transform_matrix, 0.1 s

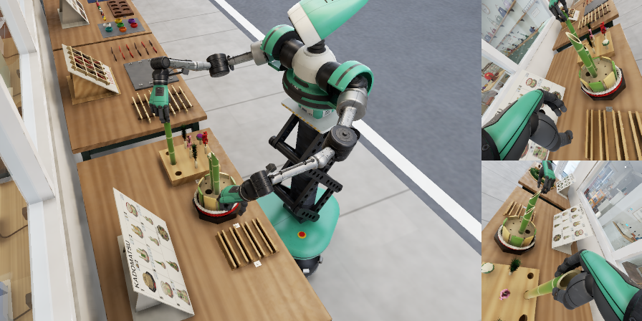R 608 -235 295, 0 0 -100, 58 81 0, 18, tips 15 28 124, 24 60 125, 6 63 125, -10 41 62, -21 40 56. L 631 295 241, 2 -1 -100, -41 91 -2, 37, tips 15 -21 124, 24 -73 125, 7 -72 125, -10 -40 66, -21 -39 60. Base. Camera 1095 1007 1241, -42 -61 -67, -82 57 0
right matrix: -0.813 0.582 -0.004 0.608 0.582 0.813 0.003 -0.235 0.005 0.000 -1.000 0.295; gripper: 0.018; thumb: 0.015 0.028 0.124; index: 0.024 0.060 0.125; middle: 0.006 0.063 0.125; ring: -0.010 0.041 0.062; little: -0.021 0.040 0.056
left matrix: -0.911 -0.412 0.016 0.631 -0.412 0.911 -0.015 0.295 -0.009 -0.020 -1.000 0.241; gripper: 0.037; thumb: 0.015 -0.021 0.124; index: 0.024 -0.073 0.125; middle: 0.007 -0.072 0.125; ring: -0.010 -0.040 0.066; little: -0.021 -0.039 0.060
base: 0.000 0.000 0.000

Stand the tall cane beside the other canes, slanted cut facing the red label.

right matrix: -0.813 0.582 -0.003 0.608 0.582 0.813 0.003 -0.235 0.005 0.000 -1.000 0.295; gripper: 0.004; thumb: 0.017 0.047 0.118; index: 0.022 0.050 0.122; middle: 0.006 0.053 0.121; ring: -0.010 0.041 0.059; little: -0.021 0.040 0.055
left matrix: -0.911 -0.412 0.017 0.630 -0.412 0.911 -0.015 0.295 -0.009 -0.020 -1.000 0.241; index: 0.024 -0.072 0.126
